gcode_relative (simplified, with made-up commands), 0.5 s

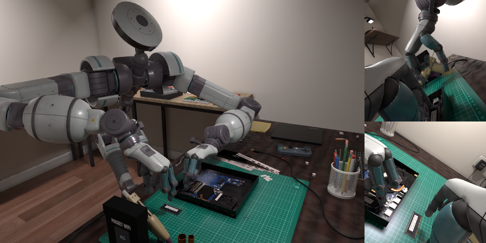R 682 -257 814, 5 4 -100, 95 32 6, 39, tips 21 17 153, 22 98 154, 9 55 93. L 672 -134 783, 24 -55 -80, -33 73 -60, 0, tips 29 -55 100, 26 -60 154, 8 -54 93. Base. Camera 1281 -628 1273, -75 59 -31, 62 78 -3

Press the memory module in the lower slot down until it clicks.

T1 G91 G1 X0.0 Y0.0 Z0.0 A0.0 B0.0 C0.0 S38.8
T2 G91 G1 X0.3 Y2.5 Z-0.1
T2 M100 (index) -0.2 -0.2 0.1
